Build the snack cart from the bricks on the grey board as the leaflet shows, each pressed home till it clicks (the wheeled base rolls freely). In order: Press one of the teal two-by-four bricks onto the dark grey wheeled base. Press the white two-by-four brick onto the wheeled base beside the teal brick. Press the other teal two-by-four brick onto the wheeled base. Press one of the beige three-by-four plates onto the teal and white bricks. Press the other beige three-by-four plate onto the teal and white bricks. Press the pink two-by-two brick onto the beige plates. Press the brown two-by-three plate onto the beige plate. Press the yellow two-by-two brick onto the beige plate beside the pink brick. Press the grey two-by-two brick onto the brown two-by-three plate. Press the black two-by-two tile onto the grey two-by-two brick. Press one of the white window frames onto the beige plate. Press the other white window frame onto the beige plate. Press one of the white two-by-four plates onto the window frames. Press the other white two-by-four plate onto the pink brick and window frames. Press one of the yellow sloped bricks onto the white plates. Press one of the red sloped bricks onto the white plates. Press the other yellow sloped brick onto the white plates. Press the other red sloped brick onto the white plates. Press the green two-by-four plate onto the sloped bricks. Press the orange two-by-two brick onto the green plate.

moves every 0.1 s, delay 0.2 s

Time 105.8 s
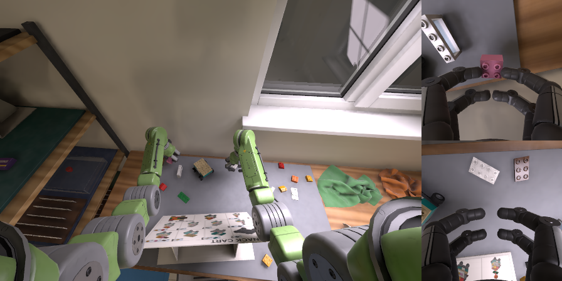C552 R534691351500600500600500490016t518484631i518516631m482516631r482484631e545629274 L443700375507598516407500536025t519520631i518479632m482491626r482509626e446631288

L543476487499461499500
L546488487500461499500
L549500486500462499500
L549509486500465498500
L542513487500474499500
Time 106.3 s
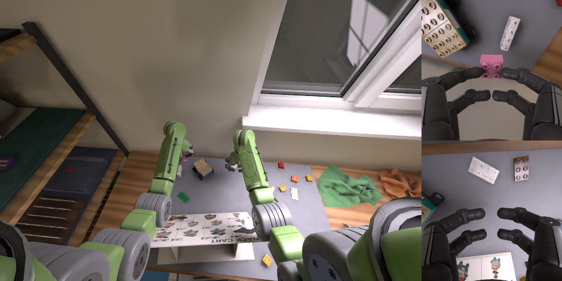C552 R534691352500600500600500490016t518484631i518516631m482516631r482484631e544629275 L463687370496598517403501476025t519520631i518479632m482491626r482509626e455633283

L534514489500484499500
L524511492500492499500
L514506495
L506502498
hold
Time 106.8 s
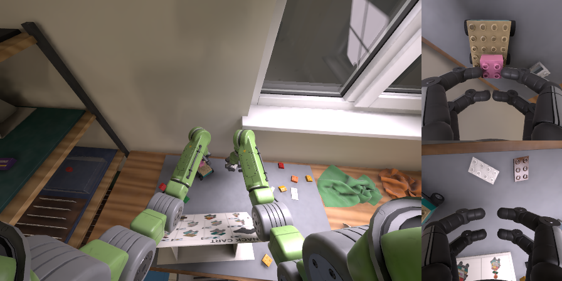C552 R534691352500600500600500490016t518484631i518516631m482516631r482484631e544629274 L483693364491598515421502439025t519520631i518479632m482491626r482509626e464632281

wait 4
L499499499
hold
hold
hold
L500500498
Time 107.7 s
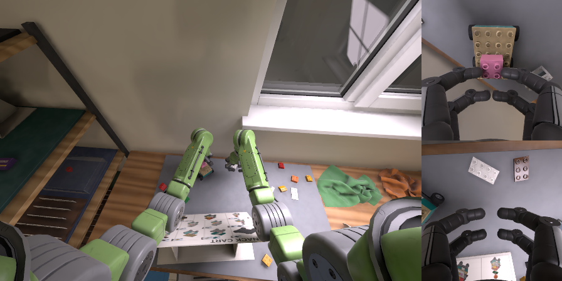C552 R534691352500600500600500490016t518484631i518516631m482516631r482484631e544629274 L484694364491599515421502439025t519520631i518479632m482491626r482509626e464632281

L500501496501500499500
L500501496
L500501497501501499500
L500502498
L499503499
L499503499
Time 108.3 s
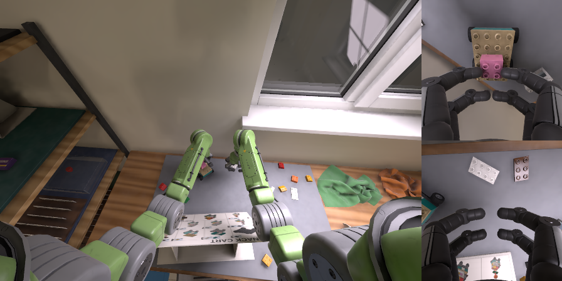C552 R534691352500600500600500490016t518484631i518516631m482516631r482484631e544629275 L484694363493598516420504440025t519520631i518479632m482491626r482509626e464633280

L500503499
L500503499
L500502499
L500505498
L499508497
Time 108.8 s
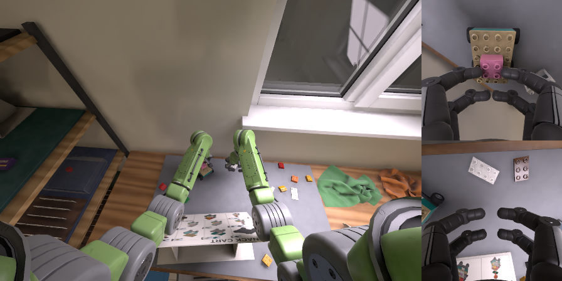C552 R534691352500600500600500490016t518484631i518516631m482516631r482484631e544629275 L484696363493598516420504440025t519520631i518479631m482491626r482509626e464634280

L499510497
L499511497t500492497i501514493
L499511497
L499509497
L499507497
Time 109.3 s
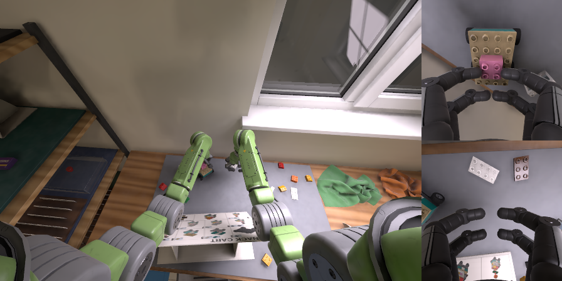C552 R534691352500600501600500490016t518484631i518516631m482516631r482484631e544629276 L484698364493598516420505440025t519519629i518478630m482491626r482509626e464634281

L499504498
L499501499
L499499499
hold
L500499498
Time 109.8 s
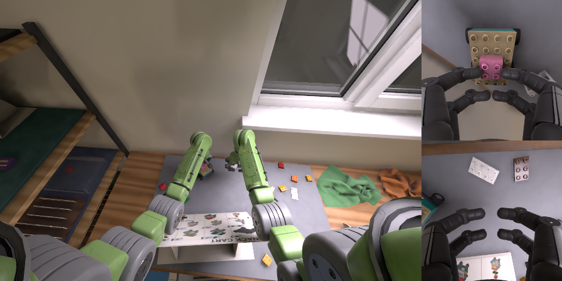C552 R534691352500600500600500490016t518484631i518516631m482516631r482484631e544629275 L484697363493599516420504440025t519519630i518478631m482491626r482509626e464634280

hold
hold
hold
hold
hold
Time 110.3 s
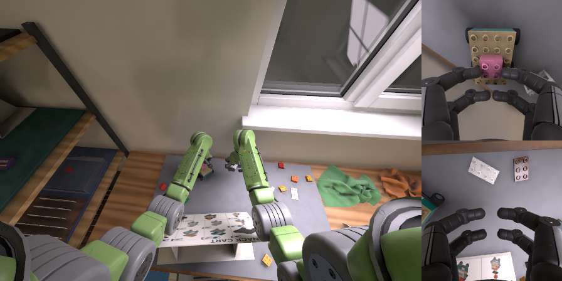C552 R534691352500600500600500490016t518484631i518516631m482516631r482484631e544629275 L484697363493598516420504440025t519519631i518478631m482491626r482509626e464634280

R503492502t500497500i500504500m500503500r500497500 Lt500496498i500508497
R506484505500502500500 Lt500501500i500501500
R508476502499515501500m500503500r500497500 L499499499i500499500m500499500r500501500
R509471496498530501500 L499497499t500502500i500498500m500498500r500502500
R510471491498539500500 L500494499t500503500i500497500m500497500r500503500e500502502
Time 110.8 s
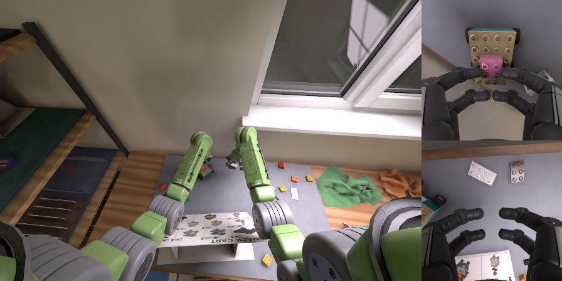C552 R535687353500600500599500487021t518481631i518519631m482518631r482482631e545628276 L484697363493598516420504440025t519519631i518478631m482491626r482509626e464634280

R511475489499542500500 L500491500t500505500i500495500m500491502r500509502e501501502
R513482496499544501500 L500489499t500505500i500494500m500488503r500512503e501499502
R516489505499544502500e503497505 L498485499t500503500i500497499m500488503r500512503e500499501
R517498512499544502500e506500514 L490481496500499500500i500501499m500492502r500508502e500499501
R515505514499544502500e503501510 L478475494499498500500e491501496
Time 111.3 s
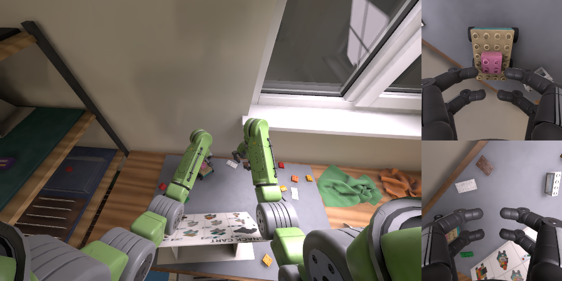C552 R542674351497600500565501424023t518481631i518520631m482519631r482480631e547626275 L484692363493598516420504440037t519525631i518472631m482482628r482518628e464633280

R512511513500544502500 L465468489498492499500i500503500m500498501r500502501
R509515510500544503500 L454462486497486498500
R507517508501544502500 L446463483495481497500t500499500i500501500
R506519506501544502500 L441470481494478497500
R504521505501544502500 L436482481494477496500
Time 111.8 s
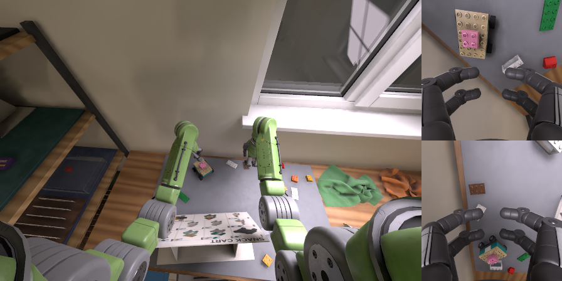C552 R548679358493600502490501400023t518481631i518520631m482519631r482480631e549627279 L468677358493599513430504429035t519526631i518475631m482476630r482524630e458633276

R504522505501544502500e500506499 L434492480495477496500e476498495
R504522505501544502500 L433500479496478496500
R503524504501544502500 L436504480496480496500
R503526505502544501500 L443506482497486498500
R503528506502542500500 L453505485498492499500
